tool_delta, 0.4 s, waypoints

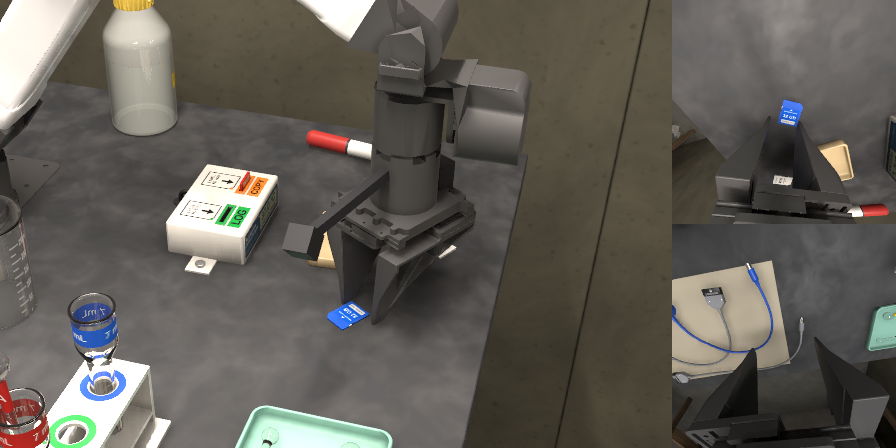R -166 452 173, 0 100 5, 22 -5 97, 75. L 36 567 690, 1 100 -1, -69 1 73, 34. Camera 579, 1 57 82, 100 -2 0

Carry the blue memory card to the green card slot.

R500500500 L500503500499500500493
